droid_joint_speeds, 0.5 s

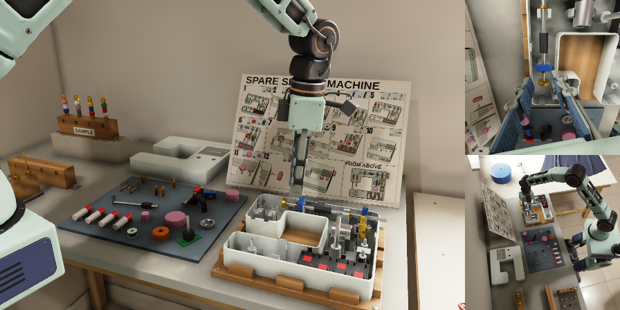R joints 25 43 0 85 3 55 34, 538 -220 107, -3 6 -100, -87 -50 0, 35. Torso joints 360. Base. Camera -104 -544 449, 74 56 -37, 60 -80 -2

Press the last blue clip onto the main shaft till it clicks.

[0.00, 0.13, 0.32, -0.23, -0.36, 0.41, -0.96, 0.88, 0.002, 0.000, 0.000, 0.000]
